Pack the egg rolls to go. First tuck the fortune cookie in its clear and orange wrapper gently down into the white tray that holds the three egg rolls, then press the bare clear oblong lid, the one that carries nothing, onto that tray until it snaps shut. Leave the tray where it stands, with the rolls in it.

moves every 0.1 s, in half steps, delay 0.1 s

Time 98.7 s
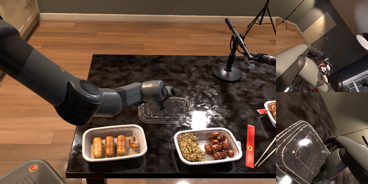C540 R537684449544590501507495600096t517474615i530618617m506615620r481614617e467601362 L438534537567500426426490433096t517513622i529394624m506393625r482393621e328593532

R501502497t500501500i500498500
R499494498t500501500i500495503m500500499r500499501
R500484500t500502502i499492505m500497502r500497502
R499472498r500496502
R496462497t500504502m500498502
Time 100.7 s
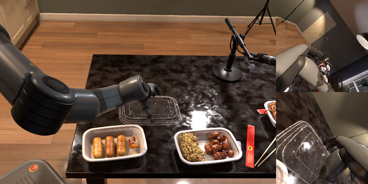C540 R515665427543590505500495600096t516477617i530617618m506611622r482608621e458579336 L439534537567500426426490434096t517513622i529394624m506393625r482393621e328593532

R426502424501494502500
R428506423501494502500t501510504m500497501
R435508428500494500500
R441510436500494500500i499489504
R448512444501496502500
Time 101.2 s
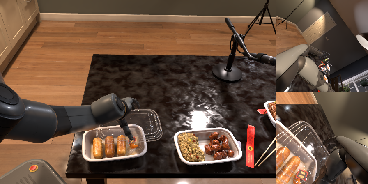C540 R496666407542590509493494600096t516477617i530617618m506610622r482608621e441571321 L438534536567500426426490434096t517513622i529394624m506393625r482393621e328593532

R457512453500496500500
R467512463500496500500
R474512473
R487508484
hold
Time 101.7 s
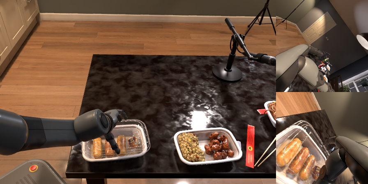C540 R486669396541591510490494599096t516477617i530617618m506610622r482608621e430568315 L438534537567500426426490434096t517513622i529394624m506393625r482393621e328593532

R500500500
hold
R500502500
R496508497502498495500
R494514497502498490500
R496514497501500493500t501510504i500491504
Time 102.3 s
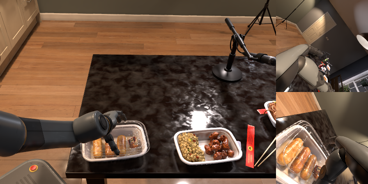C540 R485670396543590511489493599096t516477617i530617618m506610623r482608621e428569315 L439534537567500426426490433096t517513622i529394624m506393625r482393621e328593532

R497514499
R500512500
R500510500
R502506499
hold
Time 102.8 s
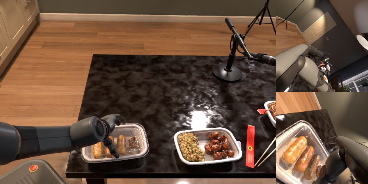C540 R485674396545588511489494599096t517477617i530617618m506611623r482608621e425575314 L439534537567500426426490433096t517513622i529394624m506393625r482393621e328593532

R498502501m499496501
R497502504
R498502501
R500502500
R501506497
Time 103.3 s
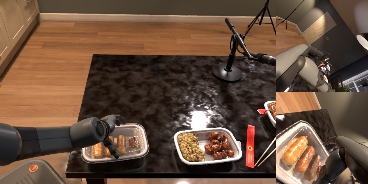C540 R485675396545588511489494599096t517477617i530617618m506610623r482608621e425575314 L439534537567500426426490433096t517513622i529394624m506393625r482393621e328593532

R501510497
R502514499t501509503i500491503m499496500
R502520499500500500500
R501526497
R501530497t502513505i499488505m500498501
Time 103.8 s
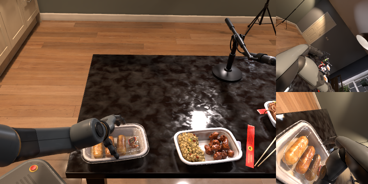C540 R485675396546588511489493599096t515477616i530617617m506611622r482608621e425577315 L438534536567500426426490434096t517513622i529394624m506393625r482393621e328593532

R501532497
R503534496
R503536496
hold
hold
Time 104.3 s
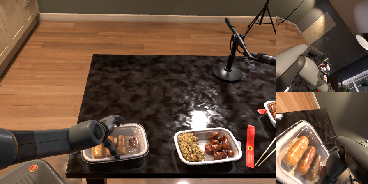C540 R484676396547587512490492599096t512476616i530617618m506611621r482608621e424579315 L437534536567500426426490433096t517513622i529394624m506393625r482393621e328593532

R503526496
R503516496
R503508496
R503500496
R504494498
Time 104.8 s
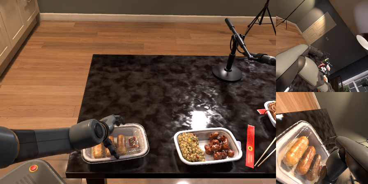C540 R485676396546588512489492599096t513477616i530617618m506611622r482608621e424577314 L438534537567500426426490433096t517513622i529394624m506393625r482393621e328593532

R502488499t502512504
R500488500
R499494498t498511504
hold
hold
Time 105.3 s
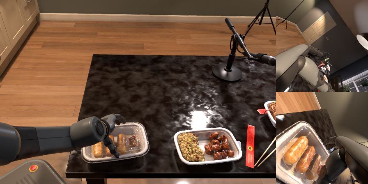C540 R485674395546588511489493599096t515478617i530617617m506612622r482608621e425575314 L439534536567500426426490434096t517513622i529394624m506393625r482393621e328593532

hold
R499498503 L498500501
R499500503
R498506501
R500512500t500508503i500491504
